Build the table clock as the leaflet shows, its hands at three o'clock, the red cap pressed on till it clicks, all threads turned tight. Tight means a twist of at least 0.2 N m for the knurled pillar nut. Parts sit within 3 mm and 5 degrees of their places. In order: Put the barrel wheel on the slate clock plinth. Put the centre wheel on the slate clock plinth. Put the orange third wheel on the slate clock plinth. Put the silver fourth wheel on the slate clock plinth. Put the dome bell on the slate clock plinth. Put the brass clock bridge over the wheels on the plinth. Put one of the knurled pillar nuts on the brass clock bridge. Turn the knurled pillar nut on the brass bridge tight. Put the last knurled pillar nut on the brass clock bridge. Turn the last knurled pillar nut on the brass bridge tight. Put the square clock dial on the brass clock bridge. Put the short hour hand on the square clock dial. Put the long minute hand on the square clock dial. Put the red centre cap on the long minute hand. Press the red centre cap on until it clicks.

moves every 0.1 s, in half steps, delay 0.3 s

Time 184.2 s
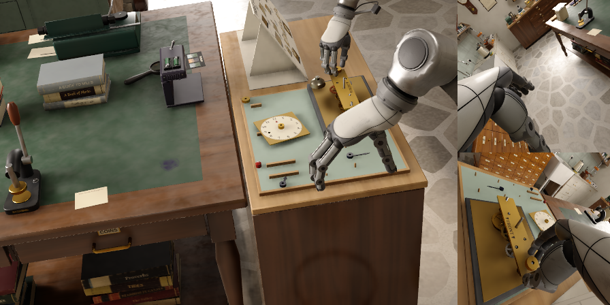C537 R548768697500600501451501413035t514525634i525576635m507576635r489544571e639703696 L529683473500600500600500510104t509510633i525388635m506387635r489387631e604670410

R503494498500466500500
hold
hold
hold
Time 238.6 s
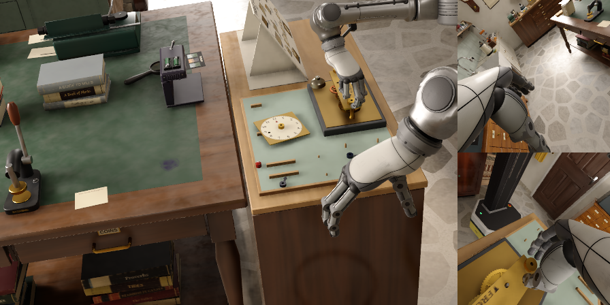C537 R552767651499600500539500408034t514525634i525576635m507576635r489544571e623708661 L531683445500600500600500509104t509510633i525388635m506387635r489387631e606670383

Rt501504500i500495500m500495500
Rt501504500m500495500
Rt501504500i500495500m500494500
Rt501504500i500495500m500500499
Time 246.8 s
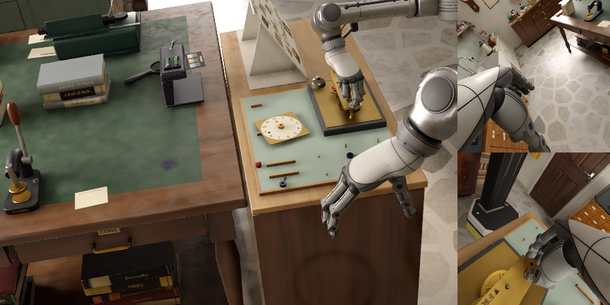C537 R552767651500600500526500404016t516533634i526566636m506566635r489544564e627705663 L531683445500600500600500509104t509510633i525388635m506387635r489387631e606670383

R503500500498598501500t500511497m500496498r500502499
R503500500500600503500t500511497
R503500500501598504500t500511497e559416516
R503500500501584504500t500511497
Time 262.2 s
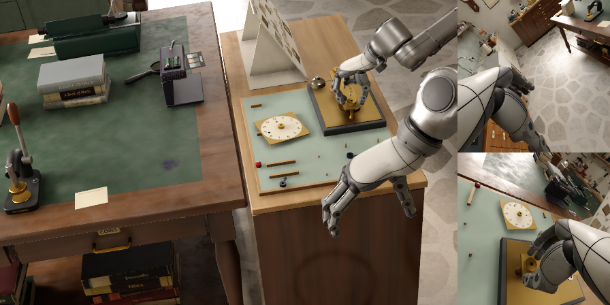C537 R552767651501600501403501526035t514524634i526575635m507576635r489545566e659699671 L531683445500600500600500509104t509510633i525388635m506387635r489387631e606670383

R502492503498434501500r500500501
R500492507501448502500
R501494502500452500500e483522500
R503496498499442498500e499580506
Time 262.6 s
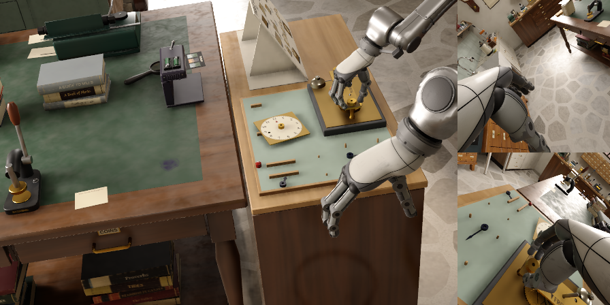C537 R552768651501600501406501465034t514525634i526576635m507576635r489544571e650673671 L531683445500600500600500509104t509510633i525388635m506387635r489387631e606670383

R504496499499424498500
R503496498497410500500
R501496494499402498500
R501498494500400497500
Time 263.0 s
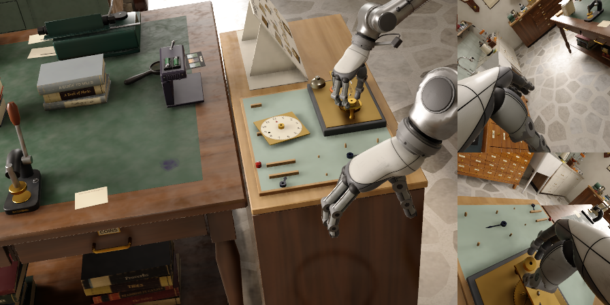C537 R552767652500600502431501427034t514525634i526576635m507576635r489544571e648684671 L531683445500600500600500509104t509510633i525388635m506387635r489387631e606670383

R502496496500400497500e402550468
R502496496500408497500e406526467
R500496497500426497500
R502496499502448496500
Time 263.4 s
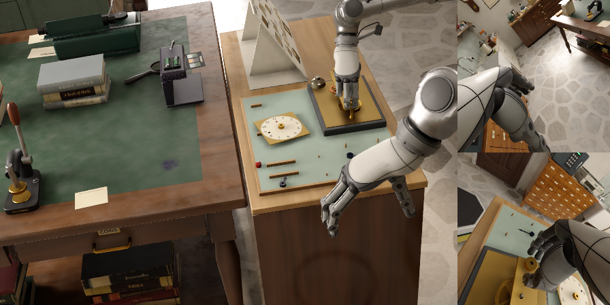C537 R552767651498600500499500400034t514525634i526576635m507576635r489544571e633699667 L531683445500600500600500509104t509510633i525388635m506387635r489387631e606670383

R504498499503474498500
hold
hold
hold
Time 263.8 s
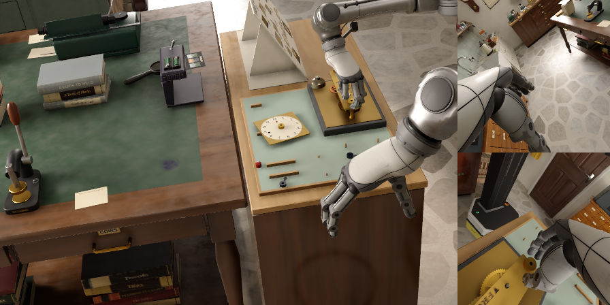C537 R551767651499600500539500408034t514525634i526576635m507576635r489544571e623702662 L531683445500600500600500509104t509510633i525388635m506387635r489387631e606670383

Rt500502500i500498500m500498500
Rt501505500i500496500m500495500
hold
Rt501504500i500496500m500495500
Rt501503500i500496500m500495500
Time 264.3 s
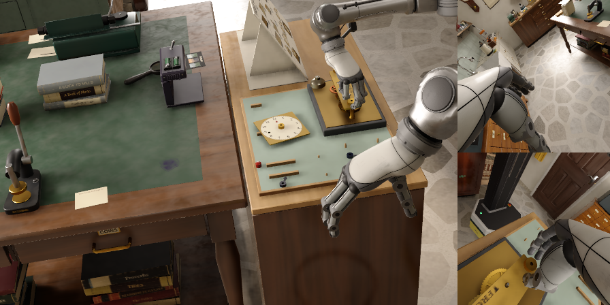C537 R552767651499600500539500408032t515527634i526575635m507575635r489544571e623702662 L531683445500600500600500509104t509510633i525388635m506387635r489387631e606670383

Rt500503500i500496500m500495500
Rt500503500i500496500m500495500
Rt501503500i500496500m500501500
Rt500501500i499500500m500499499
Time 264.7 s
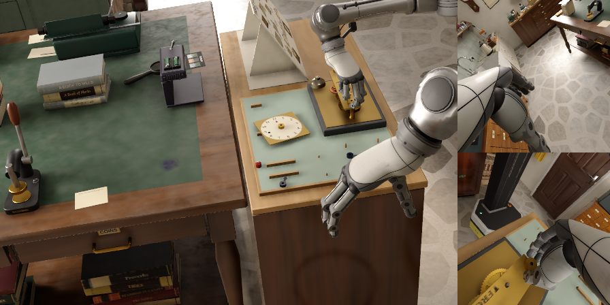C537 R552767651500600500539500408021t515532634i526569635m507569635r489544571e623702662 L531683445500600500600500509104t509510633i525388635m506387635r489387631e606670383

Rt500505498i499499499m500497498r500500499
Rt500507498i499497499m500495498r500500497
Rt500507498
Rt500506499r500500497
Rt500506499r500500497
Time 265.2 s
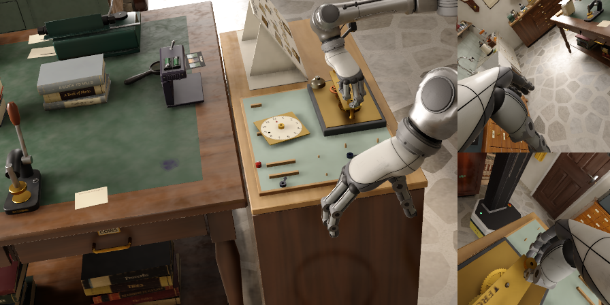C537 R552767651500600500539500408018t516534634i526568635m507567635r489544570e623702662 L531683445500600500600500509104t509510633i525388635m506387635r489387631e606670383

R503498498t500506499r500500497
Rt500506498r500501497
R503500498500508500500
R502500499500530500500t500506498r500501497
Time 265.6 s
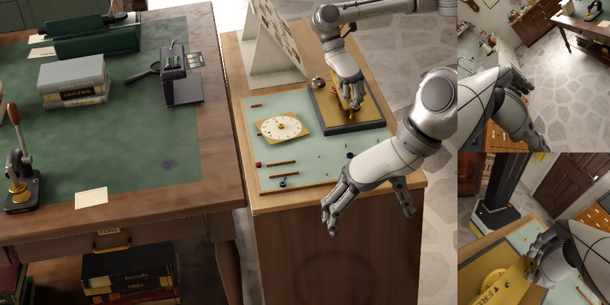C537 R552767651500600500539500408017t516534634i526568635m507567635r489544566e623702662 L531683445500600500600500509104t509510633i525388635m506387635r489387631e606670383

R502498499500554500500t500507498m500496499
R504498499498578501500t500508498i499496499r500501498e565472527
R504498499498594501500t500509498m500495499r500501498
R504498499498598501500t500509497i499495498
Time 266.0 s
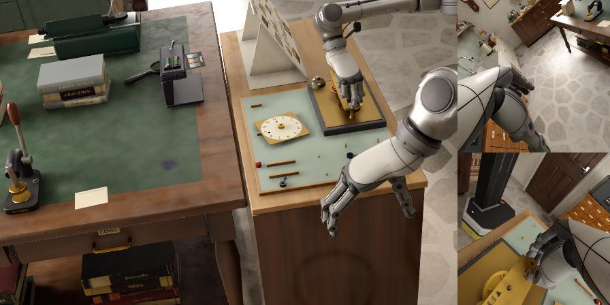C537 R552767651500600501518501402017t516534634i526568635m507567635r489545562e628700664 L531683445500600500600500509104t509510633i525388635m506387635r489387631e606670383

R503498500500598503500t500509497r500501499e568430522
R503498500501596502500t500509498
R502498499500590503500t500508498
R502498499500570503500t500508498e508412497
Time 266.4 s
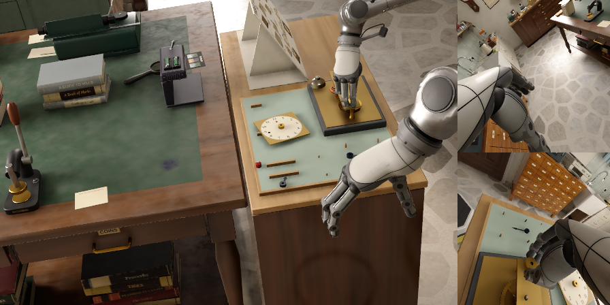C537 R552767651501600501448501415016t516535633i526568635m507567635r489546560e644688670 L531683445500600500600500509104t509510633i525388635m506387635r489387631e606670383

R502498499500552503500t500508498m499495498
R502498499500546503500t500508498e512478499
R502498493500546503500t500509498e536530508
R504500492500560503500t500509498m500497499e560598513
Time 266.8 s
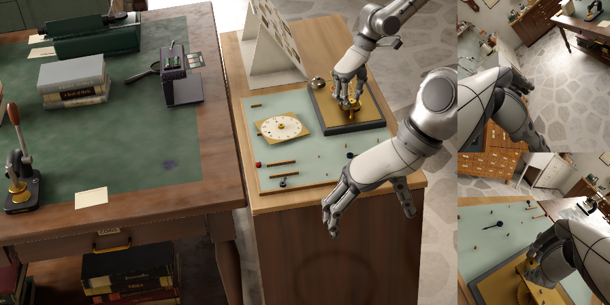C537 R552767651501600501411502455016t516534634i526568635m507566635r489547560e647670670 L531683445500600500600500509104t509510633i525388635m506387635r489387631e606670383

R505500496500578503500t500510497
R504498499501590504500t500511497i500496499
R500498497502596503500t499509497
R500498497501598502500t499509497i499495499m500496498e473610477
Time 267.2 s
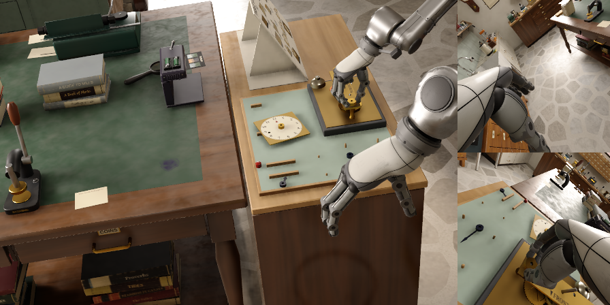C537 R552767651501600500400501499016t516534634i526568635m506566635r489547560e657685672 L531683446500600500600500509104t509510633i525388635m506387635r489387631e606670383

R500498497500598500500t499509497
R500498497502588499500t499510497
R500496497502570499500t499510498i499496499m500497499
R500496497502542499500t500505499i500498500m500499500
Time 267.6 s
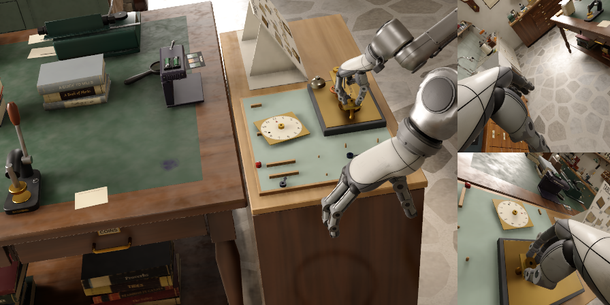C537 R552767651499600499425500567016t516533634i526567635m507565635r489547560e655709668 L531683445500600500600500509104t509510633i525388635m506387635r489387631e606670383

R500496497502518499500t500501500i500501500m500501500
Rt500500499
R502496499t500500499i500501500m500501500
R502496499502484499500t500499500i500501500m500501500
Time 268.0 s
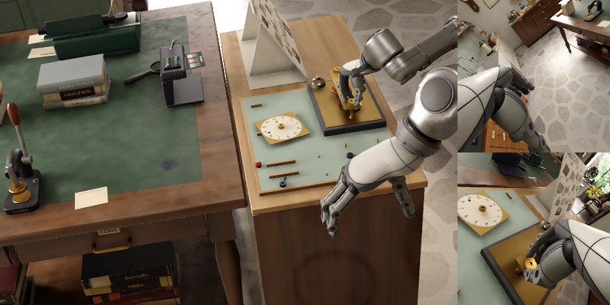C537 R552767651499600500453500588018t516532634i526567635m507566635r489547560e647719664 L531683445500600500600500509104t509510633i525388635m506387635r489387631e606670383

R502496499500462500500t500499500i500502500m500502500
R503496500500438500500t499495500i500506500m500506500r500499501
R503496500500416500500t499494500i500506500m500508500r500498505e551424529
R503498498498404501500i500505500m500507500r500499506
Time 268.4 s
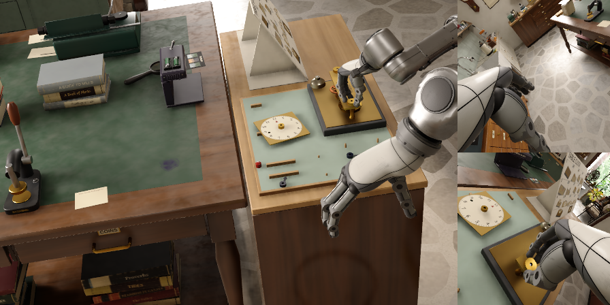C537 R552767651500600500442500581021t515531634i526569635m507567635r489547560e650716665 L531683445500600500600500509104t509510633i525388635m506387635r489387631e606670383

R503498498498402501500t500498500r500499506
R502496499498406501500r500499506e500384517
R500496497498412501500
R500496497497420502500r500499503
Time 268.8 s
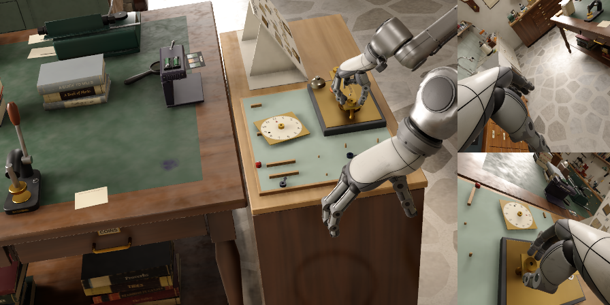C537 R552767651501600501403501526034t514525634i526575635m507576635r489545566e659697671 L531683445500600500600500509104t509510633i525388635m506387635r489387631e606670383

R501492502497436502500
R503490508500450503500
R504494505500454500500e484510499
R503496498499450498500
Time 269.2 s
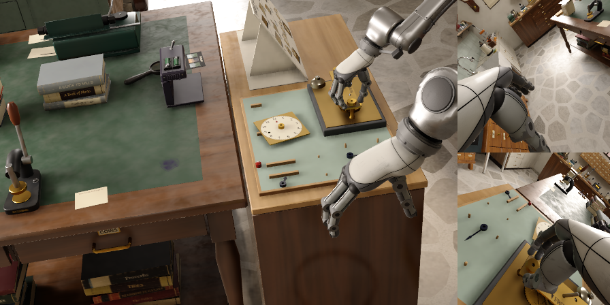C537 R552768651500600500406500467034t514525634i526576635m507576635r489543571e649671671 L531683445500600500600500509104t509510633i525388635m506387635r489387631e606670383

R503496498499434498500
R502496496499416498500
R501496494499404498500
R501496494499400498500
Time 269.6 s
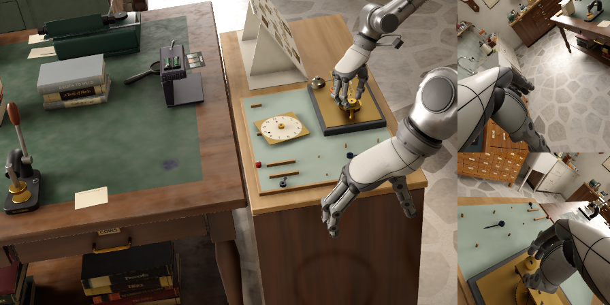C537 R552767652499600501427500432034t514525634i526576635m507576635r489543571e647678671 L531683445500600500600500509104t509510633i525388635m506387635r489387631e606670383

R502498496500400497500
R502498496500402497500
R502496496502418496500
R503496498502438496500e435518473
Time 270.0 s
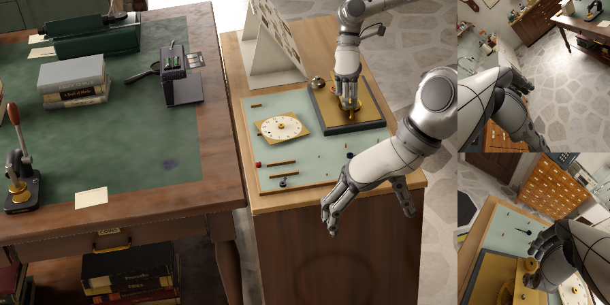C537 R552767651498600500492500400034t514525634i526576635m507576635r489543571e635697667 L531683445500600500600500509104t509510633i525388635m506387635r489387631e606670383

R503496498502464499500
R502496499502488499500
hold
hold
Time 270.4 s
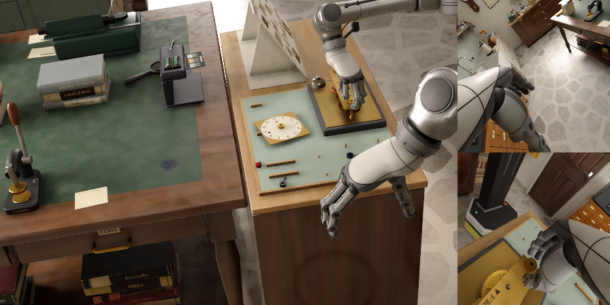C537 R552767651499600499539500408034t514525634i526576635m507576635r489543571e623701663 L531683445500600500600500509104t509510633i525388635m506387635r489387631e606670383

Rm500499500
R503498498t501504500i500496500m500496500
hold
Ri500496500m500496500
Rt500503500i500496500m500496500
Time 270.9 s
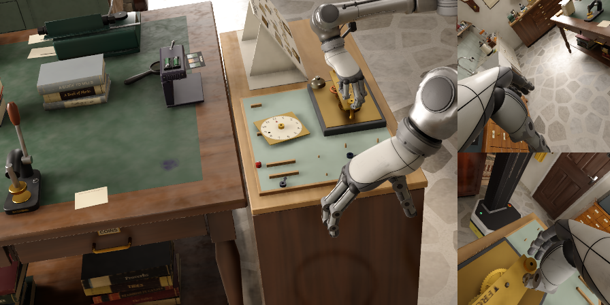C537 R552767651500600500539500408032t515526634i526575635m507575635r489543571e622701662 L531683445500600500600500509104t509510633i525388635m506387635r489387631e606670383

Ri500496500m500496500
Rt500503500i500496500m500496500
Rt500503500i500496500m500496500
Rt500503500i500496500m500495500
